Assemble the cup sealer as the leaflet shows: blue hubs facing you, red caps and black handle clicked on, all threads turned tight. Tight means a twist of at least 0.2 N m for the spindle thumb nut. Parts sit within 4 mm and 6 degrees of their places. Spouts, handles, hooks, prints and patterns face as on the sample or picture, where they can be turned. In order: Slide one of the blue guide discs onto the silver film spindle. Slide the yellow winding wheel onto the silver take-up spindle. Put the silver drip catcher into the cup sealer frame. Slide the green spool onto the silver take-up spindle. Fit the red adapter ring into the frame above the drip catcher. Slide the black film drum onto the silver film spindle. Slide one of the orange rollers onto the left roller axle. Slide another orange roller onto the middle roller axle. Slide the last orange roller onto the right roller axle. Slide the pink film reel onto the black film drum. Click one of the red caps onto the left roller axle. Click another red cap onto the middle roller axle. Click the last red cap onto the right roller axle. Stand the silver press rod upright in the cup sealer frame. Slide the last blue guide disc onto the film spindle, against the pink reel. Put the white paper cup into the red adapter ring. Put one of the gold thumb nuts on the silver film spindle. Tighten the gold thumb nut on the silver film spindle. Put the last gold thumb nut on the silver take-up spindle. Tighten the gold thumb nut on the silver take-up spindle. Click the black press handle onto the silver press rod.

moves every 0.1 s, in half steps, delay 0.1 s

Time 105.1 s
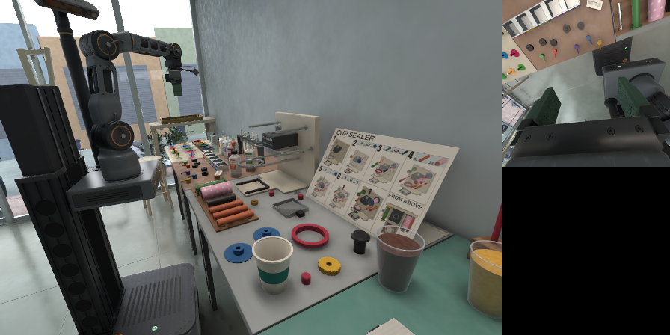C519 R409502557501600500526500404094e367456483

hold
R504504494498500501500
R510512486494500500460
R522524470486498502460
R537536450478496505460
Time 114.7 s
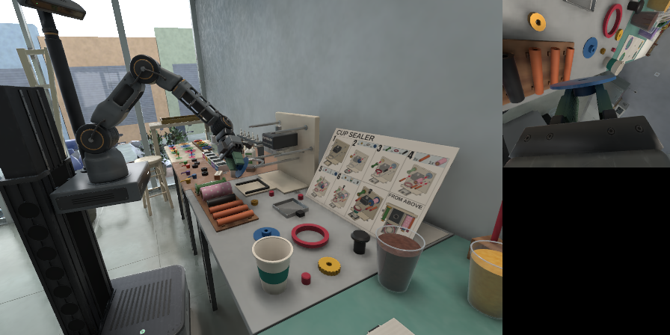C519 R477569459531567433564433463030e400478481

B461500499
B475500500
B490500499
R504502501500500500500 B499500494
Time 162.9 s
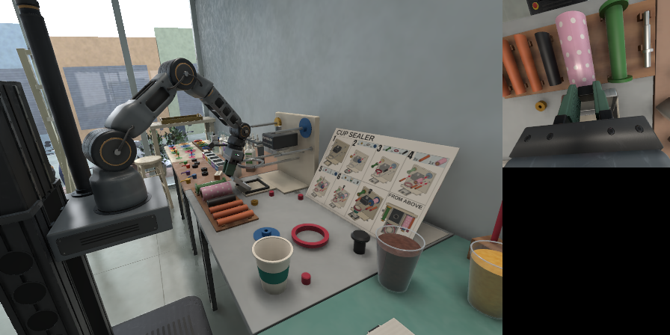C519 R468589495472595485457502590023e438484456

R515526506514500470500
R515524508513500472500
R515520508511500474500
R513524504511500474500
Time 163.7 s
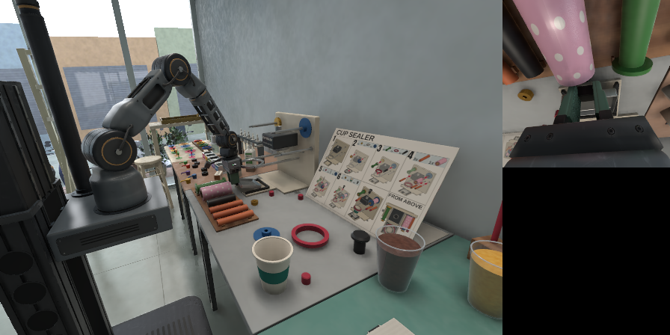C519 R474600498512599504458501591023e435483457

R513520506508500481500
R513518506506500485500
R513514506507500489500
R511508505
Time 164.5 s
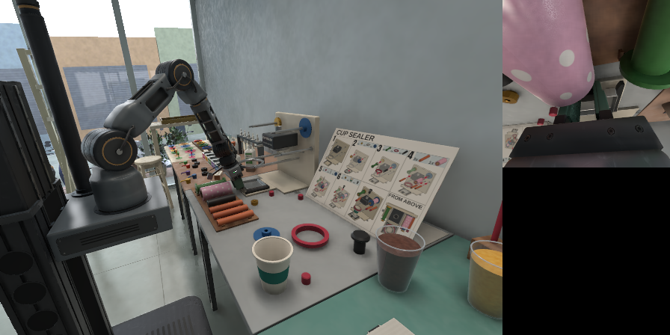C519 R479606500527596511458501591023e437486460

hold
hold
R500500500500500500510
hold
hold
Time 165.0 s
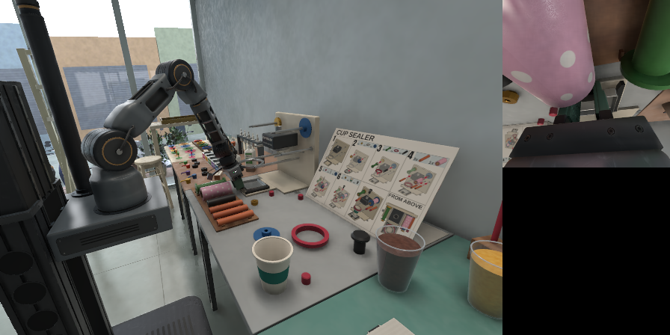C519 R479606500527596512458501591023e437486460

hold
hold
hold
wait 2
R498490498
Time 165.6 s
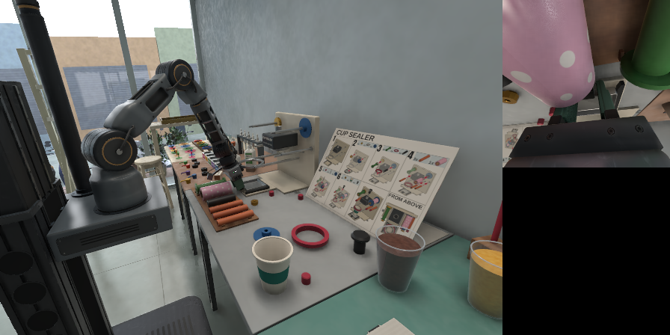C519 R479606500527596512458501591033e437486460

R494476497
R489464495
R489458495
R489456495
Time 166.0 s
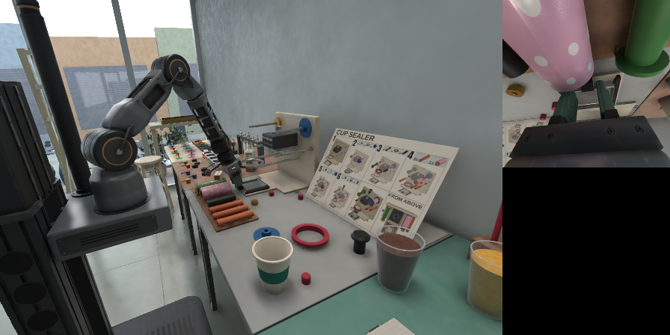C519 R477599500527596512458501591033e433481457

R483456492498500500513
R464460485492502503500
R443464477484502502500
R426472489483502494500
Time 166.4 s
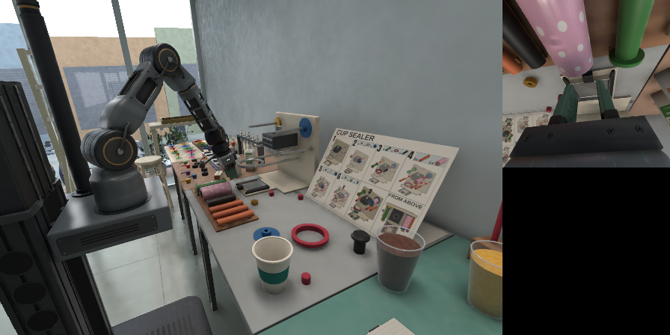C519 R469590496526596506459506591035e426473452

R416478507488500487500
R414488521503498490500
R421498530516494496500
R441512530518494502500
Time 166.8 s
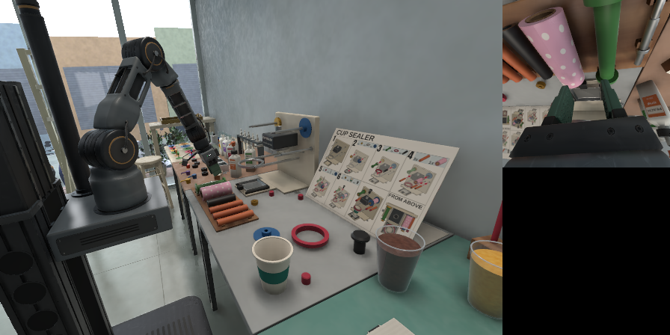C519 R451587500533594507458508590046e415469453

R461520527517498504500
R480522517510500503500
R493518507
R500510502
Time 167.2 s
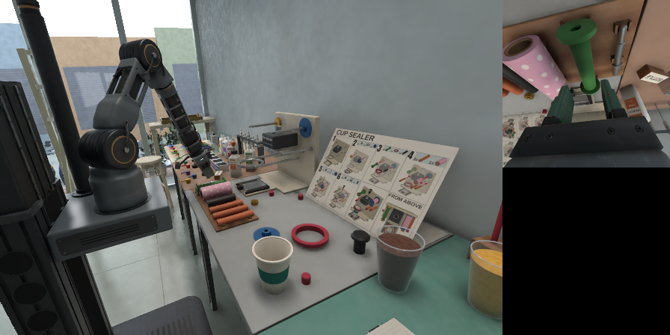C519 R445591504532594515457500590046e414471456

hold
R500500500
hold
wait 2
R502510500
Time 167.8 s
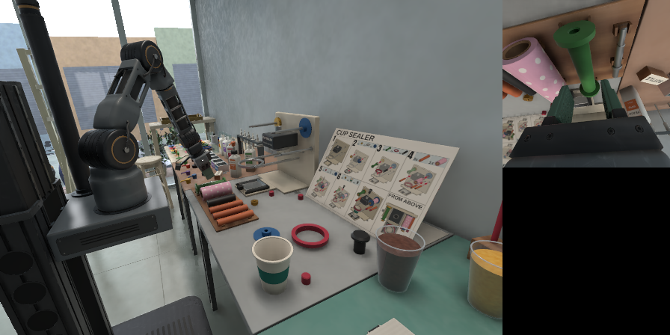C519 R445592504532594515456500590046e414471456

R502522502
R504536503
R507546505500498500500
R506546503
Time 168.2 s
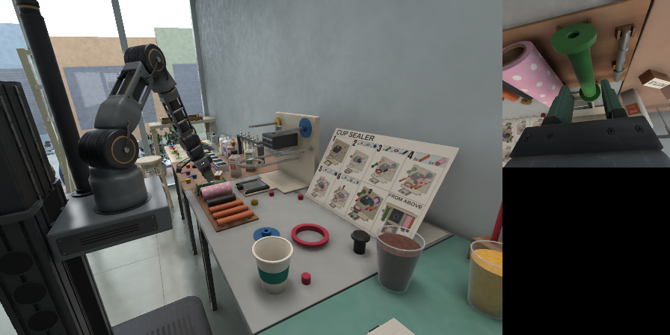C519 R446598505532594515456500590046e417476462

R506540501
R504528501
R502518502
hold
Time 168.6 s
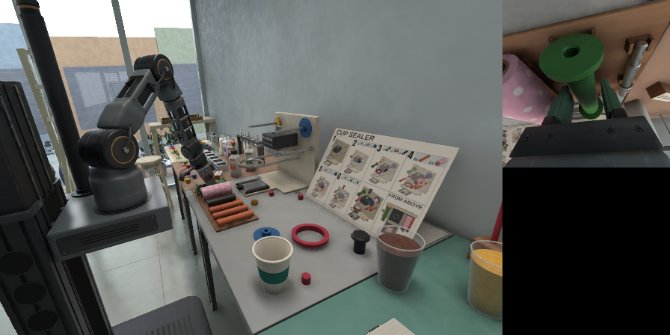C519 R447606505531594515456500590046e419481466

hold
hold
R500500500500500500475
hold
hold
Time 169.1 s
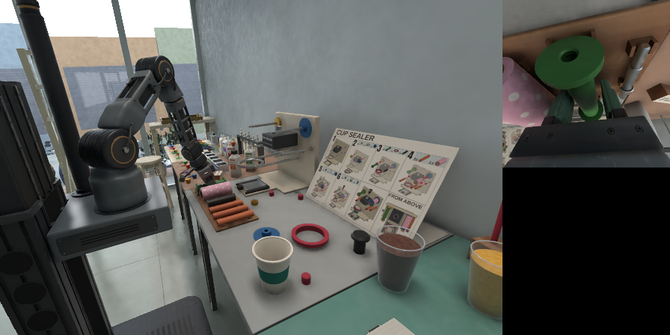C519 R447606505532594515456500590046e419481466

hold
hold
hold
hold
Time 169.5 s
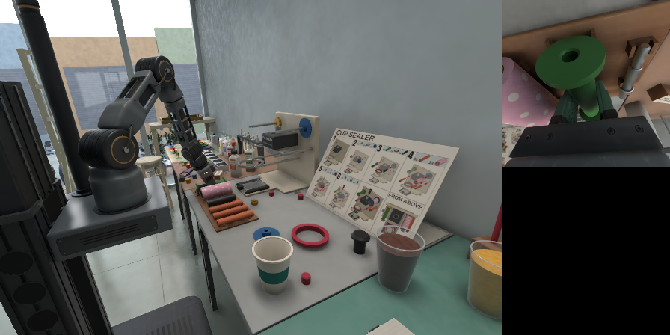C519 R447606506532594515456500590031e419481466

hold
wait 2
R500488500
R500474500
R504458499500500498500
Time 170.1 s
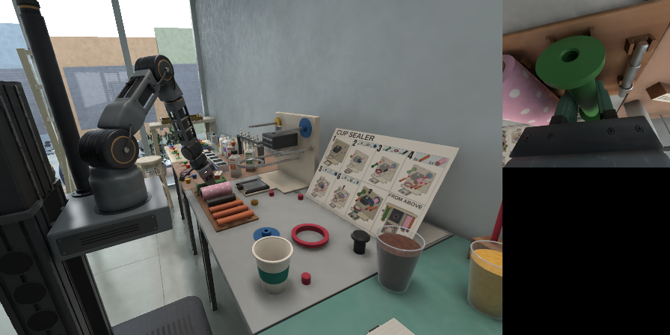C519 R447603506532594515456500590031e418479464

R510444503497500494500
R525428507490500487500
R540414513485502480500
R546412524486510486500
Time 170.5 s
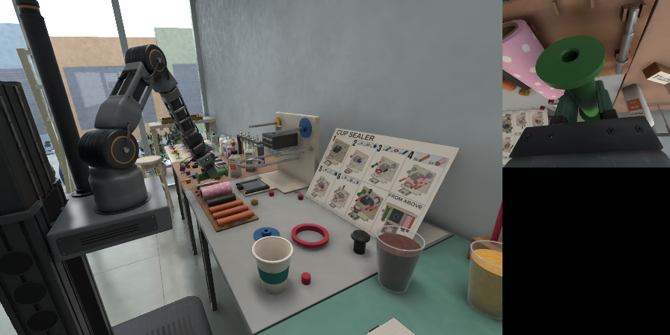C519 R453588507540591510457510590031e415472457

R543414537494516499500
R542418545506514511500
R543418549515508520500
R540418545523500523500
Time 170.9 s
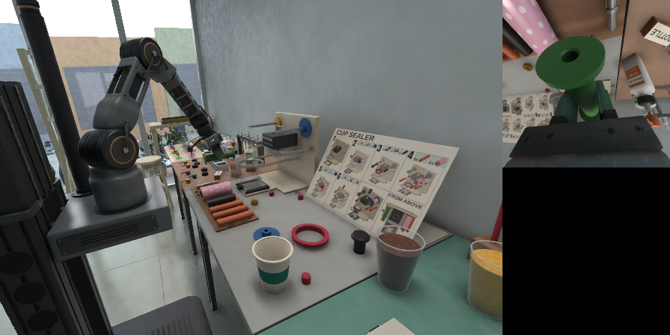C519 R462569516535593508465505594031e416469452

R538416542529494520500
R537416538530492514500
R537426536527492509500
R536444530523492503500
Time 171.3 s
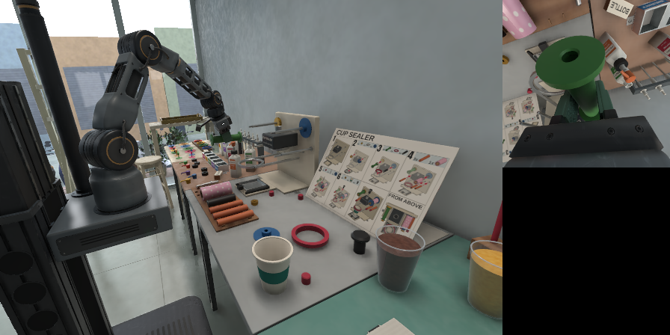C519 R470551525523593529461482590031e418466446

R533462522514494500500
R526478517508498501500
R517494510
R508500503
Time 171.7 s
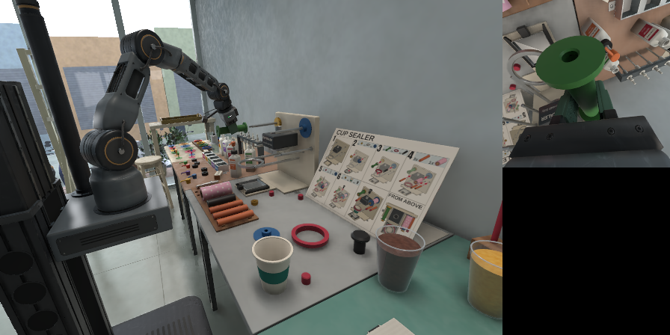C519 R476546528521591536459475588031e421467446

R502498502
hold
R500500500
hold
hold
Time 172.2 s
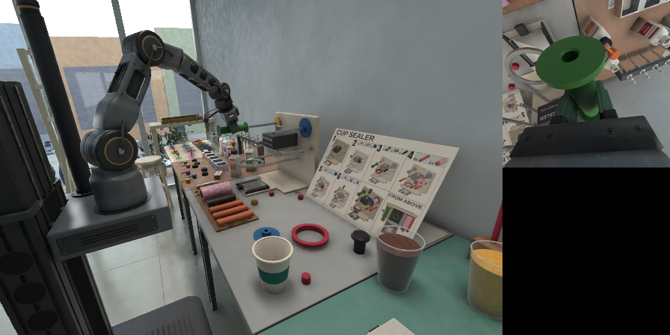C519 R476546528521591536459475588031e421467446

R506500503
R515500506
R519500508
R517500508
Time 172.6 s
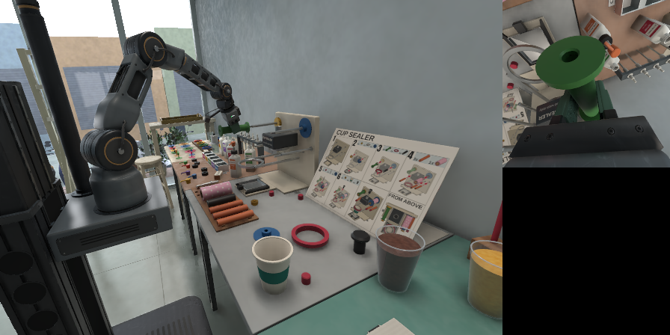C519 R479546530521591536459475588031e422468447

R515498508502500498500
R517500508
R517500506
R519500508
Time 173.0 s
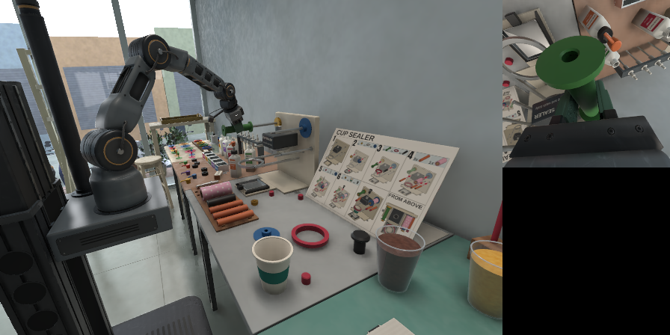C519 R482546531522591536459475588031e424470449

R526500511
R537500517
R549500524
R562500528
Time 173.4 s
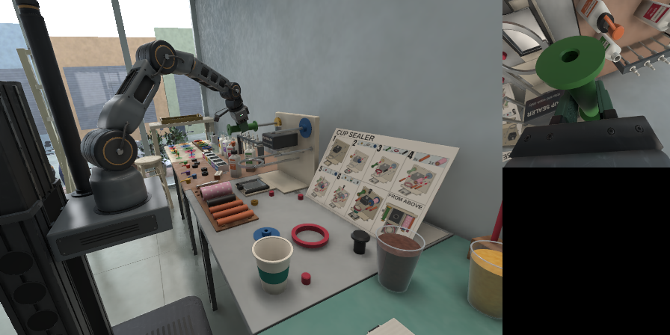C519 R490546535522591536459475588031e429475453

R568500529
R566500530
R564500530
R562498528
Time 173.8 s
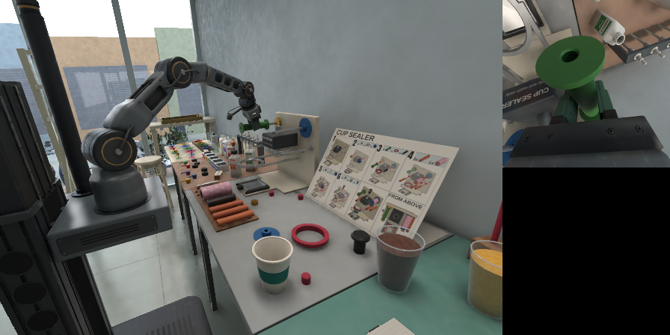C519 R503546541521591536459475588031e436484458

R551498524
R539500517
R524498511
R515500508
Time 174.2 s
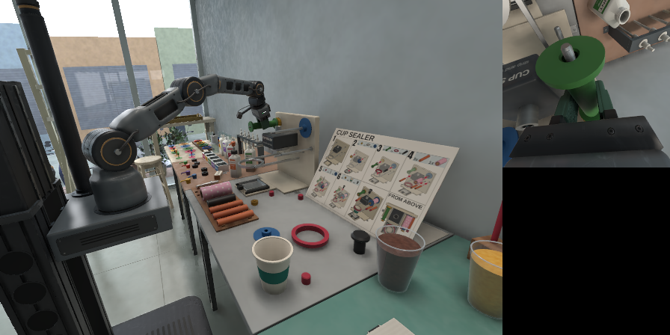C519 R513546545522591536459475588031e445501464

hold
hold
hold
R504500503500500500510
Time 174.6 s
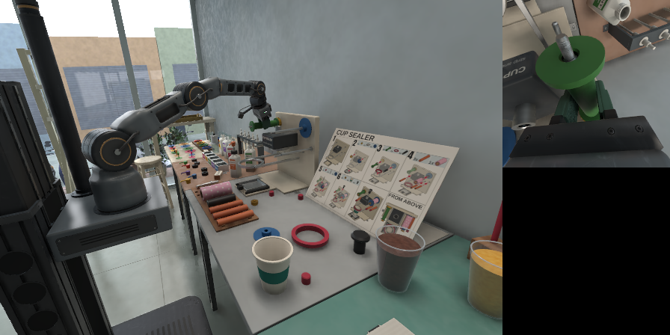C519 R514546545522591536459475588031e446503465

hold
hold
hold
hold
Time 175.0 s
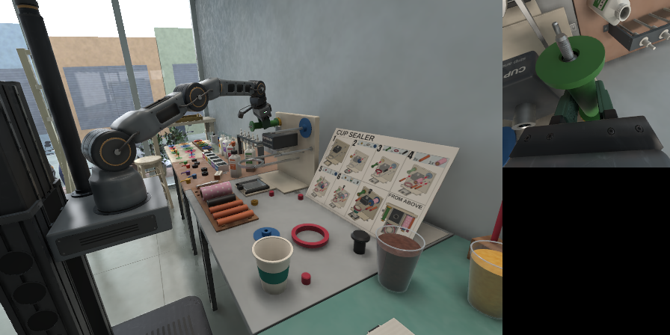C519 R514546546522591536460475588037e446504465

hold
hold
hold
hold
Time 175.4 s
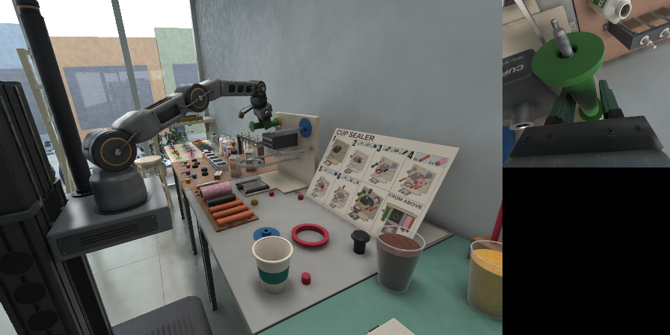C519 R515546546522591536460475588041e446505465

hold
hold
R498498500
hold
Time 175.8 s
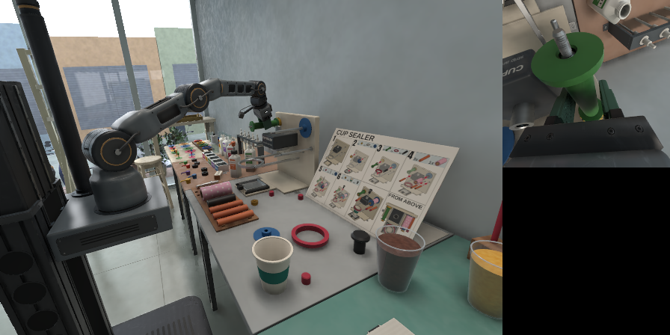C519 R514546546522591536459475588041e446504465

hold
hold
R497490494
R494476489
R492464485
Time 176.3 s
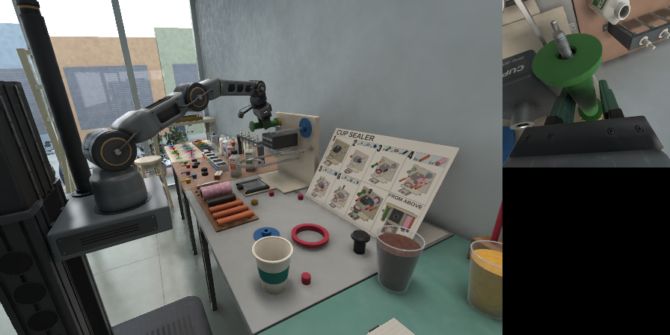C519 R514544545522591536459475588041e445501464

R493460481500500500489
R503460463496504502500
R519464441493510505500
R534474419491516507500
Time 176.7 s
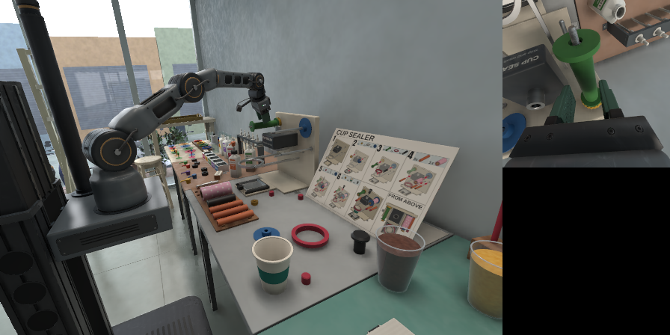C519 R514536539521592534462476589041e444494460

R540484404489518509500
R543490398487522512500
R543496396487524512500
R541500394487524512500
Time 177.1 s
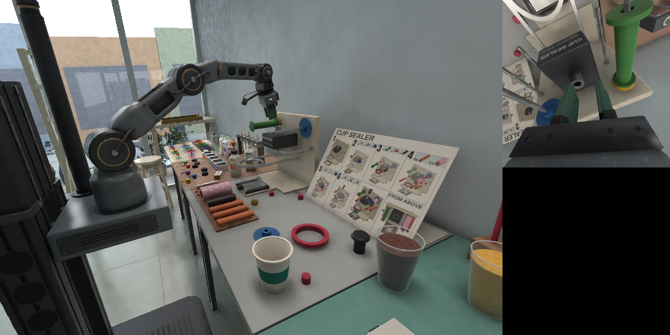C519 R523532518519595523478481596030e448489451

R537504394488524514500
R533510395488526516500
R531518395490528515500
R527528398492530517500
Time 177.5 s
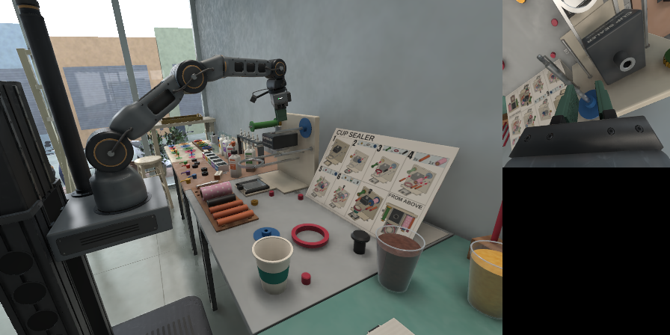C519 R531534494512599512498488599030e453489444

R525538400492532517500
R524552406494532517500
R521562415496532515500
R518572421496530513500
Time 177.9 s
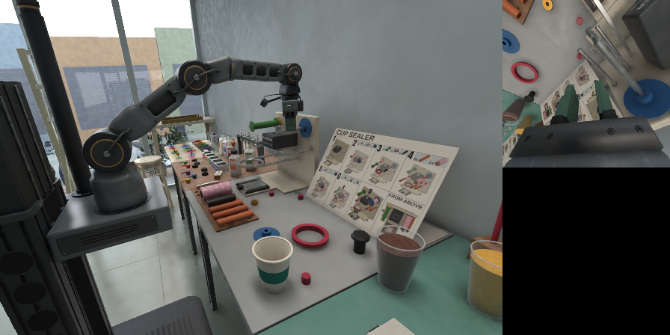C519 R536544473501600506523494597030e458491436

R519578427495528511500
R517582429493526511500
R515582429493524507500
R513580428494524503500
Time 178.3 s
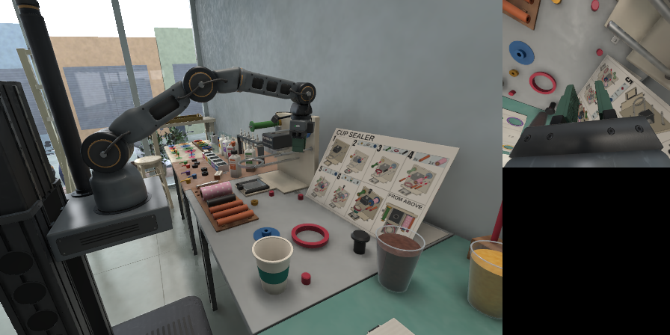C519 R540561456493600502544501590030e464498430

R513578426494524503500
R514574422496522501500
R514572420496522497500
R513566414497524494500
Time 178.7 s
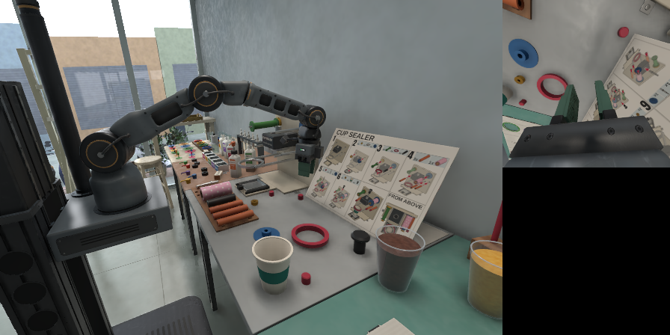C519 R544578439493600500559504581030e468503423

R513562412499524494500
R513556416499520492500
R510554424497518490500
R508548440499516492500
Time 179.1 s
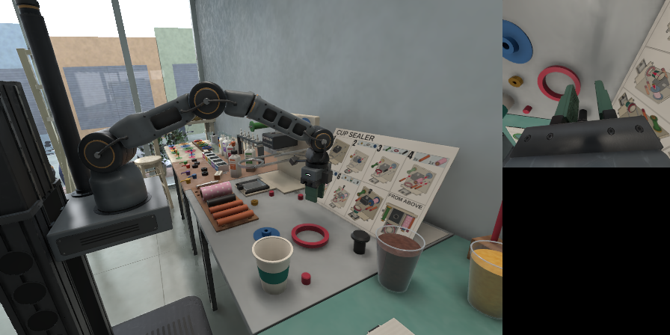C519 R546592420498600500572502570030e470507415

R505540459499510494500
R503530477499506496500
R501520492
R500510498
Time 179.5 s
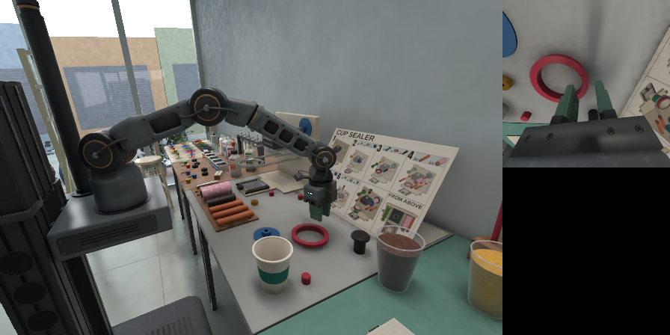C519 R547600413502600500577499564030e472510412

hold
R500500500
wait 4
R502500500
hold
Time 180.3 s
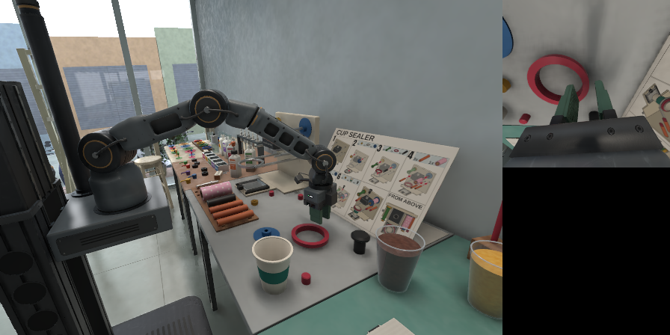C519 R547601413502600500577499564030e472511412

hold
hold
R498510500
R498522500
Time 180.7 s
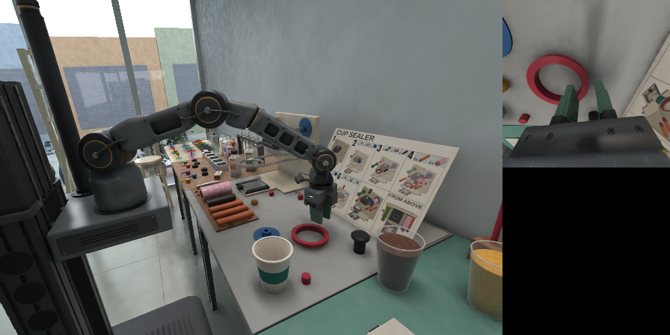C519 R547602412502600500577499564030e472511412

R498532498
R500536498
R500530500
R500520500
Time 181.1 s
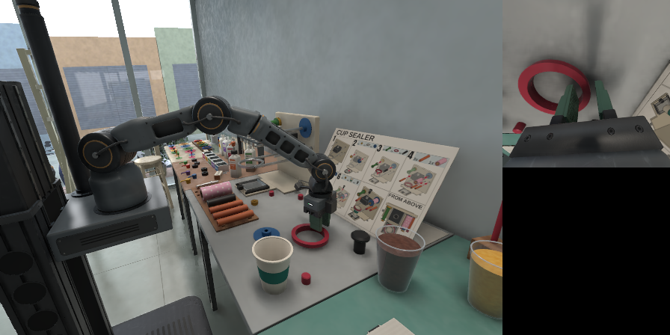C519 R547609412501600500576499564030e473516412

hold
R500502500
R500500500500500500478
hold
hold
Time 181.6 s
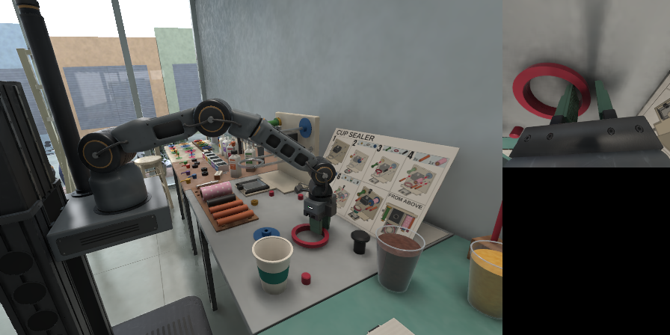C519 R547610412502600500576499564030e473517412

hold
hold
hold
hold
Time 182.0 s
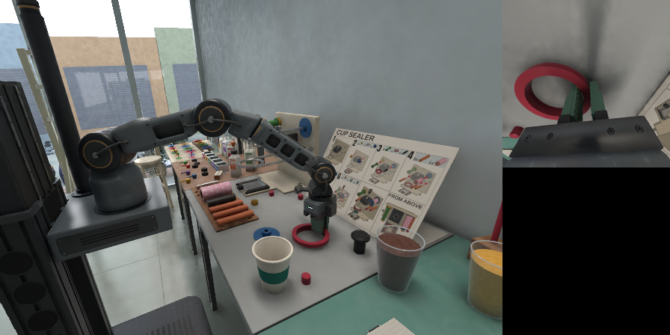C519 R547610412502600500576499564015e473517412

hold
R500488500
R498474502
R493458505500504502500
R481448512501508506500
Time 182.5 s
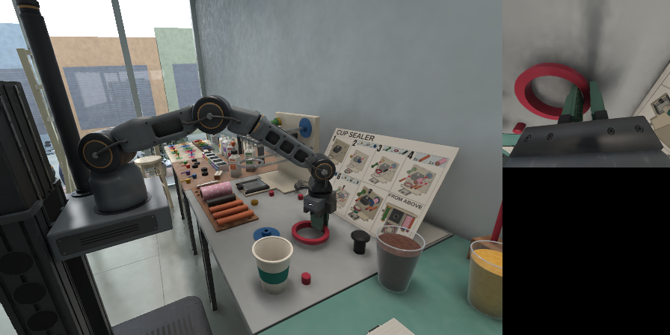C519 R546605413501600500577499563015e472512412

R457442526502516512500
R434440539502522516500
R421444546500528516500
R418450551498530516500
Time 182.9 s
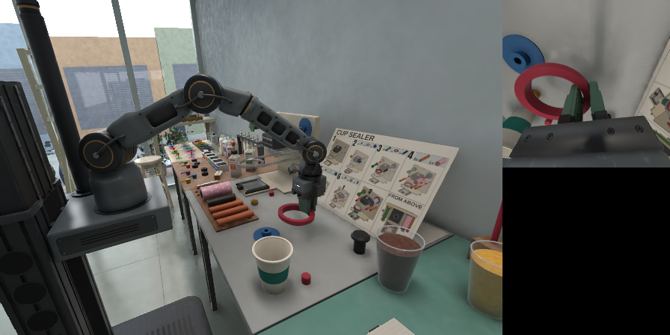C519 R534592420492600501586506550015e466497415

R416454555498530514500
R417458559498532512500
R424462564497534508500
R433464573494534503500
